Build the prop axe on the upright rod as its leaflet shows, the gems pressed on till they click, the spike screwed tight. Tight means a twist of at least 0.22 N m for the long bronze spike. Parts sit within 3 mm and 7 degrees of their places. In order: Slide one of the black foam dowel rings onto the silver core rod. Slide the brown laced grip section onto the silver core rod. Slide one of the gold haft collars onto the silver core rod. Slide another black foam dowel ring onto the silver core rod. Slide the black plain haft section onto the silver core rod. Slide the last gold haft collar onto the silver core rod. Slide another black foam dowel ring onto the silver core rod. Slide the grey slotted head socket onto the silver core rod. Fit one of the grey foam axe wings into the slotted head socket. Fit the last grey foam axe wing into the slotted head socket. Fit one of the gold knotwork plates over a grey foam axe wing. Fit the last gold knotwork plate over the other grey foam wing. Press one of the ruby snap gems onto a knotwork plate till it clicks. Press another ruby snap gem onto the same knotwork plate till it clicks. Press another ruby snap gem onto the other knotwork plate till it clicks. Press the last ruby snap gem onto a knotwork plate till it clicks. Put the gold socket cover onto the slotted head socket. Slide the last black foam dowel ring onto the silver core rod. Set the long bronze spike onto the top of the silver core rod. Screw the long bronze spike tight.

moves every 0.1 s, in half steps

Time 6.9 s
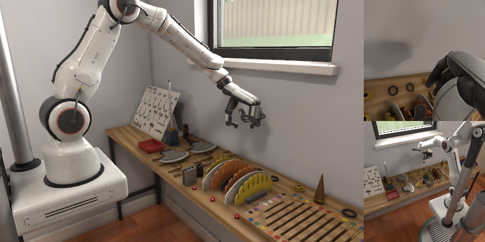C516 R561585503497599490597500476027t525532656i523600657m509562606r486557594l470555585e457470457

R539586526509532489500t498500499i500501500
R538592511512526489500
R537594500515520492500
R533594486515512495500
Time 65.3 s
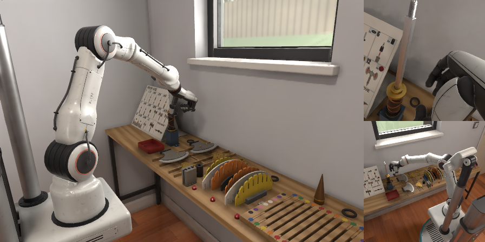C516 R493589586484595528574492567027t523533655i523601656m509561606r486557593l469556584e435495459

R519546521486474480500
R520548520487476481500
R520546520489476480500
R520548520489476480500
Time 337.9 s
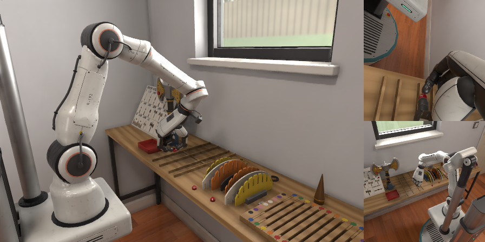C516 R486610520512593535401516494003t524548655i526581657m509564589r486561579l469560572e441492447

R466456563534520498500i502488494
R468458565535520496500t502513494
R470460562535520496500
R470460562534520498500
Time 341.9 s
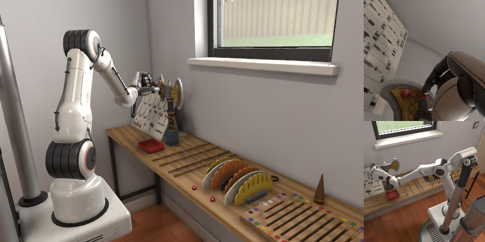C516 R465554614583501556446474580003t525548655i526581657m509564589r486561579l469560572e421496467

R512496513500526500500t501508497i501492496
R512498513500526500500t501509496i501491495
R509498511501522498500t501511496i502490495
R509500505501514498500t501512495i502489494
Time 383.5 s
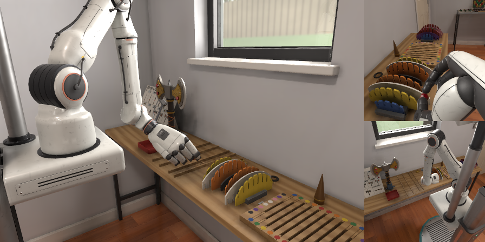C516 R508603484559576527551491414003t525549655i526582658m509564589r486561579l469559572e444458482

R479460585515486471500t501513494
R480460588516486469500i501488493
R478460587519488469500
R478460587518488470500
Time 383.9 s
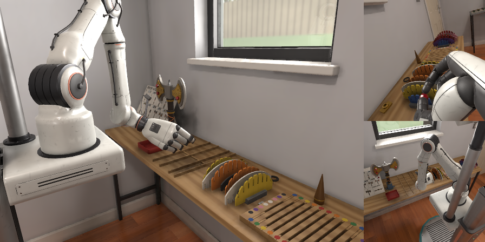C516 R504594501570560539555489418003t525548655i526582658m509564589r486561579l469559572e434462490

R476458585518488470500
R475458584521488470500
R475458584521490470500
R475456584521490470500
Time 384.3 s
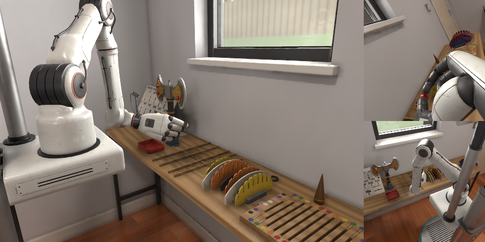C516 R499583523578535552559486421003t525548655i525582658m509564589r486561579l469559572e426468496

R472456584521490470500
R471456583521490470500
R472454581519490469500
R472454581517492468500
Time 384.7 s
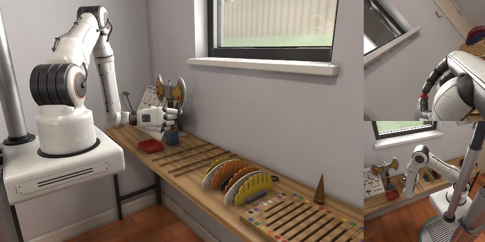C516 R493572542579510561561484423003t525548655i525582658m509564589r486561579l469559572e421476502

R472454581517494468500
R475452581517494468500
R477454578515494468500
R487460568511496472500
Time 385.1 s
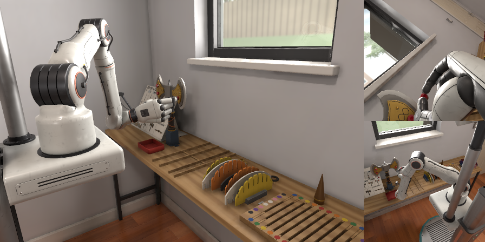C516 R488562559577488563560479423003t525548655i525582658m509564589r486561579l469559572e419486507

R494468556508498478500
R505482534505500485500
R513494516
R509498505
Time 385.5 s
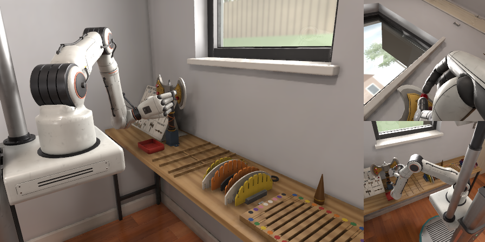C516 R488556570574475562557474422003t525548655i525582658m509564589r486561579l469559572e421492510

Rt501511495i502489494
R500498497500498500500t501507497i502492496l500501500
Rt500506497i501493496
hold
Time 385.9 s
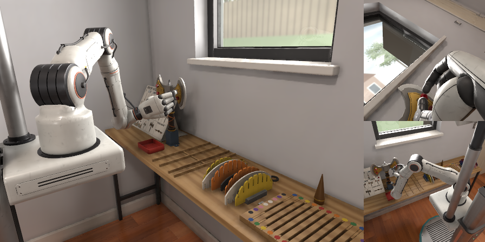C516 R488556570573475563558474422004t525548655i526582658m509564589r486561579l468560572e421492510

hold
hold
hold
R501498496
hold
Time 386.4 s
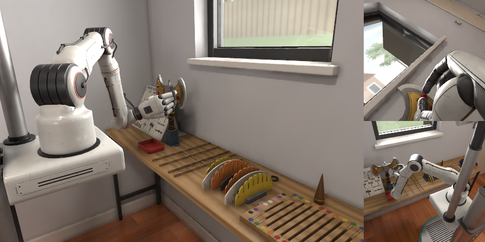C516 R488556570573475563558474422004t524548655i525582658m509564589r486561579l468560572e421492510

hold
hold
R504492501499500502500
R510486506
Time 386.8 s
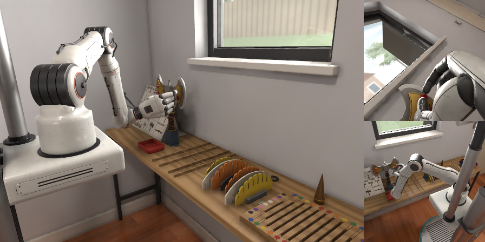C516 R488555570574475563558474423004t524548655i525582658m509564589r486561579l468560572e421492509

R513484509497500503500
R515488510
R513492509
R510496506502498501500
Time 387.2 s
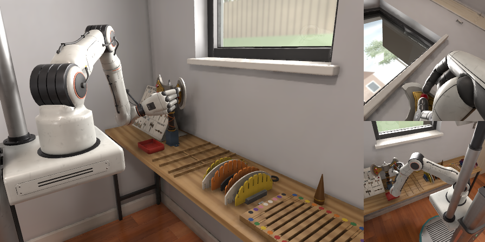C516 R492553573574477563558474423004t524548655i525582658m509564589r486561579l468560572e423490509

R509498502500494500500
R510498501499488502500
R514498502499482502500
R519496503500478500500t501507497
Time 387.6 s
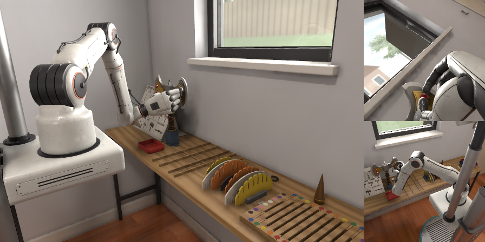C516 R495553575567477571566474429004t524548655i525582658m509564589r486561579l468560572e426488508

R519498503500478500500t501509497i502492496
R516498503500480500500t501510496i502491495
R510498504500484500500t501511495i502490494
R507498501499490502500t501510496i501491495
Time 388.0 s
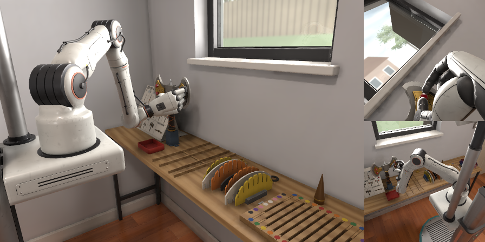C516 R497553577556477579575474439004t524548655i526581657m509564589r486561579l468560572e431486506

Rt501507497i501494497
hold
R500498497
Rt501508496i501493496
Rt501507497i501494497
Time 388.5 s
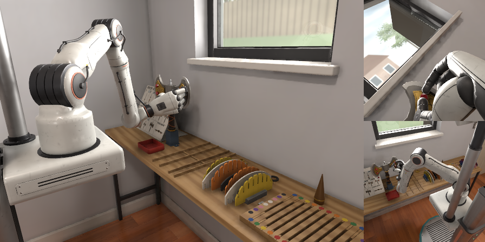C516 R497553577556478580576475440004t524548656i526581657m509564589r486561579l468560572e431485506

hold
hold
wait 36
R498498496500502500500
R495498496500506500500t501508496i501495498
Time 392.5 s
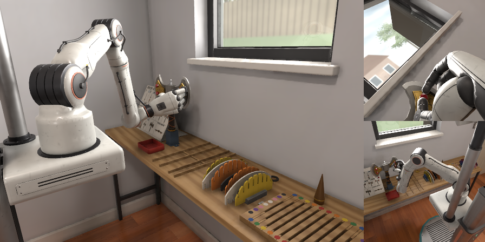C516 R497553576557478579575474439004t525548656i526581657m509564589r486561579l468560572e431485506

R490498494501512498500
R484498491501520498500
R478496489500526500500i501494497
R475496489500528500500t501509496i501493497
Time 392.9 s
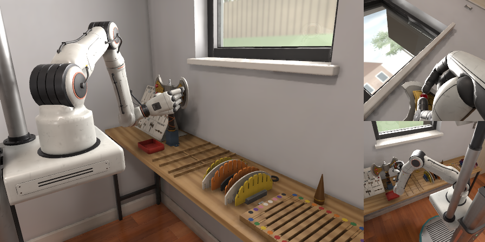C516 R494553575567478571566474429004t525548655i526582658m509564589r486561579l468560572e426488507

R478496492503526500500t501510495i501492496
R482498493503522500500t501511495i501490495
R488498495501514498500t501512494
R493498496501508498500t501513494i502488494
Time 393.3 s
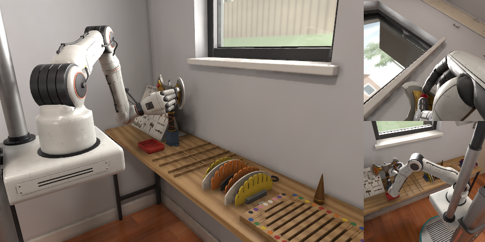C516 R491553573578478559554474420004t524548655i525582658m509564589r486561579l468560572e422491509

Rt501512495i502490495
Rt501508496i501493496
Rt501507497i501494497
hold
Rt501505498i501495498
Rt500502499i500498499
Rt500499500i500501500
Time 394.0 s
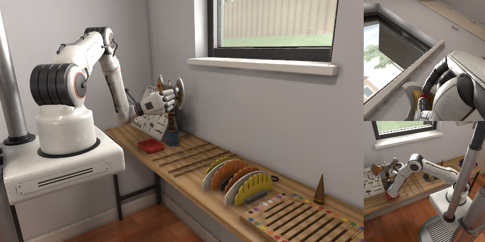C516 R491553573578477558552474419004t524548655i525582658m509564589r486561579l468560572e422492509

Rt500498500i500502500
Rt500498500i500503500
Rt500496500i499505500m500499503r500499502l500499502
Rt500493500i499508499m500499508l501497506
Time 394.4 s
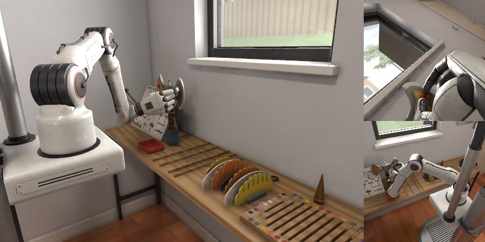C516 R491553573578477558552474419008t524546655i525585658m509564589r486561580l468560572e422492509

Rt500496500m500499508r500497508l501498504
Rm500500509r500498505l501498507
Rm500499507r500496506l501500504
Rm500499506r500498505l500501504
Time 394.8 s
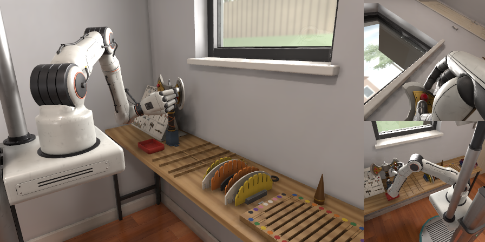C516 R491553573578477558552474419014t524541655i524592657m509563601r486557587l469557580e422492509

Rm500500503l501500502
R498498499m500500502r500500503l500500502
Rr500501502l501499501
R496498499r500501502l501499501
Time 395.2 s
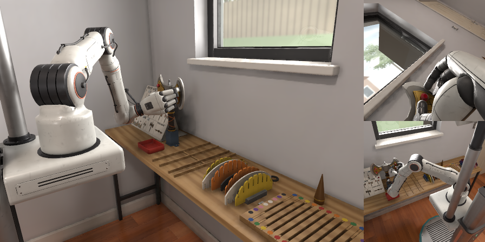C516 R491553573578477558552474419014t524542655i524592657m509562605r486556592l469557583e422492510

R490498494r500501502l501499501
R481498486m500500501l500499501
R468498475
R461498472
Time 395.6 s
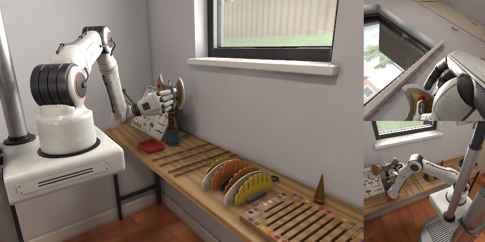C516 R486553570578478558553474419014t524542655i524592657m509562605r486557594l469556584e419491509

R466498476
R478498483
R489498491
R498498496
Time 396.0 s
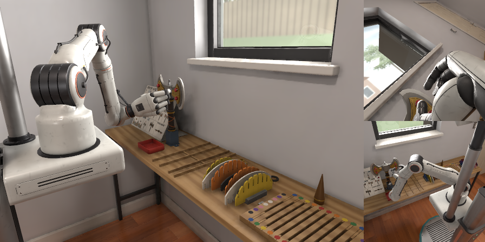C516 R481553567578478558553474419014t524542655i524592657m509562605r486557594l469555584e416489509

hold
hold
R494498495
R486498488
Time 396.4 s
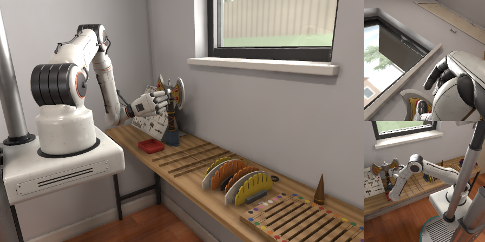C516 R481553567578477558552474419014t524542655i524592657m509562605r486557594l469555584e415489509

R473500479
R463500473
R460500470
R462500470
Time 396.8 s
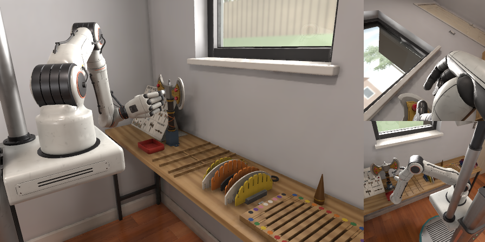C516 R474554562578478558553474419014t524542655i524592657m509562605r486557594l469555584e410487508

R473500476
R483500486
R492500493
hold
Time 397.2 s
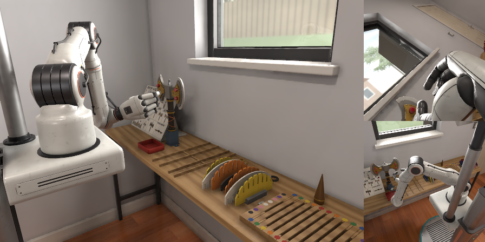C516 R469554559578478558553474419014t524542655i524592657m509562605r486557594l469555584e407487507

hold
hold
B502503500
B508513501
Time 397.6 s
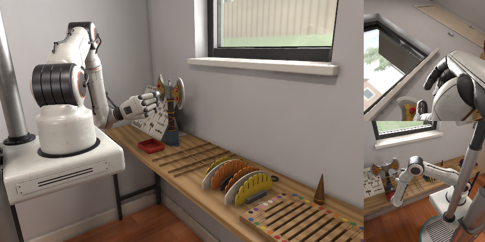C516 R468554559578477558552474419014t524542655i524592657m509562605r486557594l469555584e407487508

B517526501
B524537502
B528543502
B528544502
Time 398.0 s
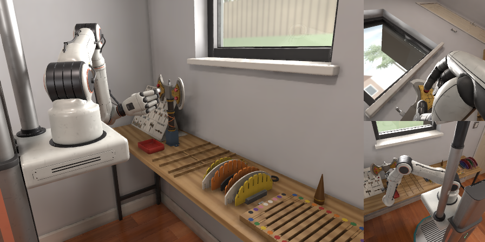C516 R467554580578477558553474419014t524542655i524592657m509562605r486557594l469555584e407487525

B525540502
B520531501
B512518500
hold
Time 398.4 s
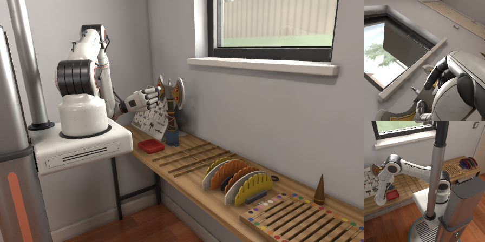C516 R467554594578477558553474419014t524542655i524592657m509562605r486557594l469555584e406487542

hold
hold
hold
hold
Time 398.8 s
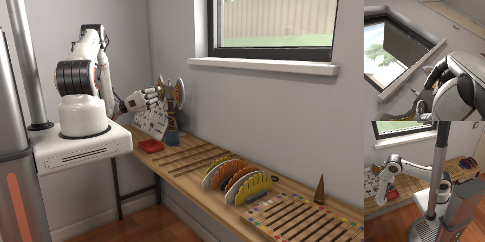C516 R467554593578477558553474419014t524542655i524592657m509562605r486557594l469555584e406487541

hold
hold
R505494491499502502500t500498500i500501500
R512490481498502506500
R523482464494504510500
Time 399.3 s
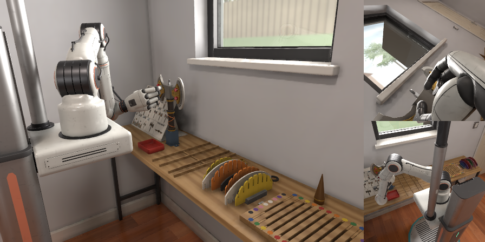C516 R468553592579479558553474419016t524540655i524593657m509562605r486557594l469555584e406485541

R534476450492508515500
R547472435490510520500
R556474424486512525500
R563478417485512529500
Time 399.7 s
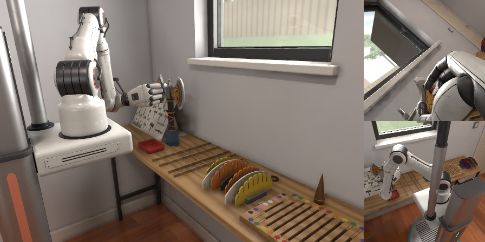C516 R478549578584496554552475418016t524540655i524593657m509562606r486557594l469555584e411469532

R563484417485512532500
R563490419485510532500
R564498421485510532500
R566506422484508534500
